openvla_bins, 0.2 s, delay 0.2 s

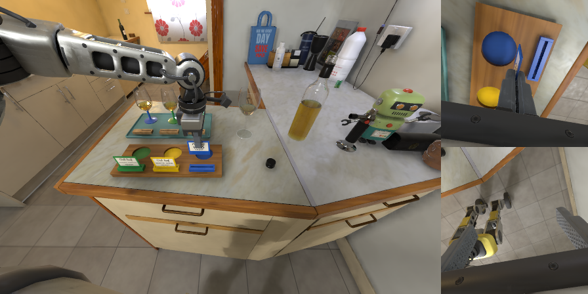R 394 -75 85, 0 72 69, 98 14 -15, 110. L -70 -12 461, -1 72 69, -1 69 -72, 1. Base. Head 12 44. Camera 407, 0 -72 -69

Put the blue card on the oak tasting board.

128 128 128 128 128 128 255 128 135 122 128 128 128 0 128 128 128 128 128
